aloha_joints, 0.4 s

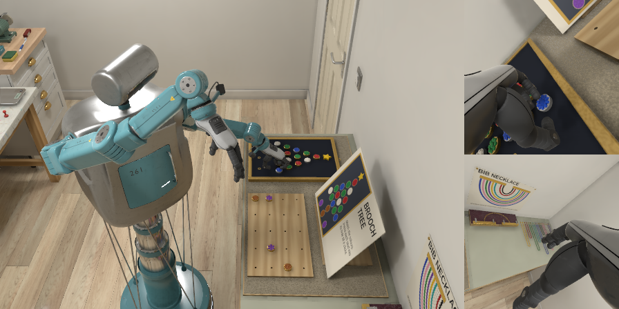R joints 122 -16 -54 38 55 -106 46, 505 56 621, 0 0 -100, 100 0 0, 96, tips 15 -12 123, 21 106 124, 4 106 125. L joints -40 14 48 112 27 -53 19, 146 578 36, 0 0 -100, -64 -77 0, 23, tips 16 -20 107, 17 -73 107, 7 -44 74. Torso joints 457. Base. Camera 1201 -436 1386, -61 45 -65, 61 79 -3
[-0.707, 0.237, 0.835, 1.958, 0.468, -0.921, 0.334, 0.24, 0.016, -0.020, 0.107, 0.017, -0.073, 0.107, 0.007, -0.044, 0.074, 2.128, -0.271, -0.945, 0.655, 0.955, -1.853, 0.798, 1.00, 0.015, -0.012, 0.123, 0.021, 0.106, 0.124, 0.004, 0.106, 0.125, 0.457, 0.000, 0.000, 0.000]

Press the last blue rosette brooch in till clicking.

[-0.703, 0.215, 0.816, 1.923, 0.457, -0.873, 0.318, 0.25, 0.017, -0.020, 0.107, 0.017, -0.073, 0.107, 0.007, -0.044, 0.074, 2.131, -0.277, -0.946, 0.643, 0.954, -1.849, 0.794, 1.00, 0.015, -0.012, 0.123, 0.021, 0.106, 0.124, 0.004, 0.106, 0.125, 0.457, 0.000, 0.000, 0.000]
